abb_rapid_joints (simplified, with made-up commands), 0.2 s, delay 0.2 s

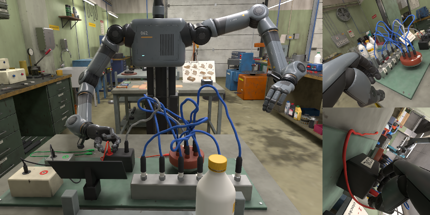R joints 7 38 -37 70 -29 49 -29, 562 -155 98, 89 43 -18, -43 90 2, 22, tips 17 29 123, 25 67 124, 6 66 125, -13 41 66. L joints -16 111 -43 98 33 48 55, 420 470 222, 17 -39 -91, -82 45 -35, 24, tips 16 -27 124, 25 -67 125, 6 -67 125, -13 -41 66. Torso joints 784. Base. Camera 1281 107 473, -96 -8 -28, -8 100 -1
T_ROB_R: MoveAbsJ [7.3,38.2,-36.6,70.0,-29.0,48.6,-28.7], v10, fine, tool0;
T_ROB_R: g_MoveTo 21.6;
T_ROB_R: Set_thumb [16.6,28.7,123.3];
T_ROB_R: Set_index [25.4,67.3,124.4];
T_ROB_R: Set_middle [5.6,66.2,124.5];
T_ROB_R: Set_ring [-13.2,40.7,65.8];
T_ROB_L: MoveAbsJ [-15.7,110.6,-42.7,98.2,32.7,48.0,55.2], v10, fine, tool0;
T_ROB_L: g_MoveTo 23.8;
T_ROB_L: Set_thumb [16.2,-26.7,123.6];
T_ROB_L: Set_index [25.3,-67.0,124.6];
T_ROB_L: Set_middle [5.6,-67.0,124.6];
T_ROB_L: Set_ring [-13.2,-40.7,66.2];
Set_torso [784.3];
Set_base [0.0,0.0,0.0];

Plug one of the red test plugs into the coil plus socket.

T_ROB_R: MoveAbsJ [8.3,42.0,-38.7,75.1,-29.1,43.5,-17.1], v150, fine, tool0;
T_ROB_R: g_MoveTo 22.7;
T_ROB_R: Set_thumb [16.8,29.1,123.3];
T_ROB_R: Set_index [25.5,68.4,125.5];
T_ROB_R: Set_middle [5.6,65.7,124.5];
T_ROB_R: Set_ring [-13.2,40.7,65.9];
T_ROB_L: MoveAbsJ [-15.8,110.6,-42.7,98.3,32.8,48.0,55.2], v10, fine, tool0;
T_ROB_L: g_MoveTo 23.6;
T_ROB_L: Set_thumb [16.3,-26.6,123.6];
T_ROB_L: Set_index [25.2,-67.0,124.6];
T_ROB_L: Set_middle [5.6,-66.2,124.7];
T_ROB_L: Set_ring [-13.3,-41.0,65.4];
Set_base [-0.1,0.0,0.0];
